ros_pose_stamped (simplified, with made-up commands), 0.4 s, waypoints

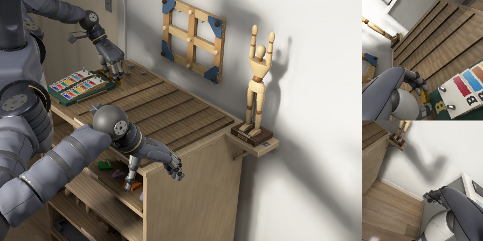R 341 -360 257, 0 0 -100, 94 34 0, 96, tips 15 -12 123, 21 106 124, 4 106 125, -13 107 122, -28 104 102. L 368 533 59, 12 7 -99, -56 83 -1, 23, tips 15 -28 123, 24 -67 125, 6 -66 125, -10 -43 56, -22 -42 51. Base. Camera 126 -1453 1109, 21 82 -53, 97 -23 4
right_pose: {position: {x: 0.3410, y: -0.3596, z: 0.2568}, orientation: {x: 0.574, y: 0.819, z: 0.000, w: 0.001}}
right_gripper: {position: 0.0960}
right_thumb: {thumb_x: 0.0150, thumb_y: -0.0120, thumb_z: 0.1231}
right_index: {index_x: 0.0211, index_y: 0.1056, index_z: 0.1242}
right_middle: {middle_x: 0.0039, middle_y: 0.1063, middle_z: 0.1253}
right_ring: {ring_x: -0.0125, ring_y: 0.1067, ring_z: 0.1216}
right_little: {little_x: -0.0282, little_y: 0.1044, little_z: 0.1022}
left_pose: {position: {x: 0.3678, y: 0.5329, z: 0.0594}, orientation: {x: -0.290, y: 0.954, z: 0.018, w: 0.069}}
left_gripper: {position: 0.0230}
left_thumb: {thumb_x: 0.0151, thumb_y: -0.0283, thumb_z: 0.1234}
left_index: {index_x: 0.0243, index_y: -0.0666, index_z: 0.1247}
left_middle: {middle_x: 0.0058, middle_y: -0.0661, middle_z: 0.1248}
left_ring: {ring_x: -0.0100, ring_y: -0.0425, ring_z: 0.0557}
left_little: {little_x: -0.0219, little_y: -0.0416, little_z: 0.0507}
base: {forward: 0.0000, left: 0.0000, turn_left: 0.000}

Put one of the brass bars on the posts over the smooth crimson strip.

right_pose: {position: {x: 0.3410, y: -0.3597, z: 0.2567}, orientation: {x: 0.574, y: 0.819, z: 0.000, w: 0.001}}
left_pose: {position: {x: 0.4118, y: 0.5126, z: 0.0589}, orientation: {x: -0.264, y: 0.944, z: 0.051, w: 0.192}}
left_gripper: {position: 0.0048}
left_thumb: {thumb_x: 0.0156, thumb_y: -0.0344, thumb_z: 0.1220}
left_index: {index_x: 0.0233, index_y: -0.0613, index_z: 0.1247}
left_middle: {middle_x: 0.0065, middle_y: -0.0620, middle_z: 0.1235}
left_ring: {ring_x: -0.0102, ring_y: -0.0434, ring_z: 0.0558}
left_little: {little_x: -0.0211, little_y: -0.0408, little_z: 0.0515}
